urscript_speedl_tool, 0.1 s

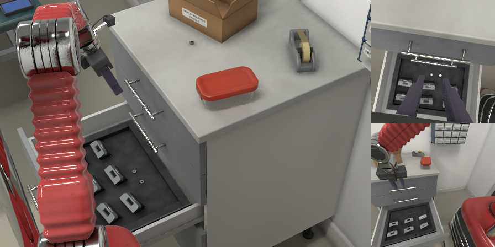R -237 1096 1243, 27 95 16, 48 1 -88, 36. Camera 1506, -2 71 70, 100 3 0

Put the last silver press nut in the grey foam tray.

speedl(in_tool([0.193, -0.025, -0.115, 0.00, 0.00, 0.00]), a=5)
rq_move(182)
